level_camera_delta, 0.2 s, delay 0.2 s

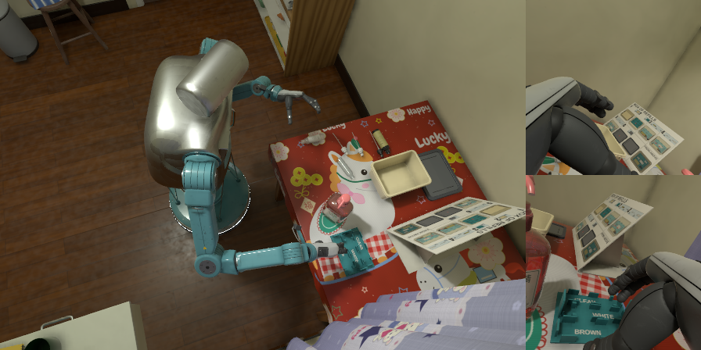R 291 1262 231, 32 89 32, 95 -28 -18, 64, tips 15 8 125, 21 86 126, 4 87 125. L 190 1106 700, 38 14 -91, -91 22 -35, 96, tips 15 12 123, 21 -106 124, 4 -106 125. Base. Camera 2061, 3 93 38, 100 -3 0

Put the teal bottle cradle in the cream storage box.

R551521497479477513501t500500500i500500500m500500500 L500500500 B500500500
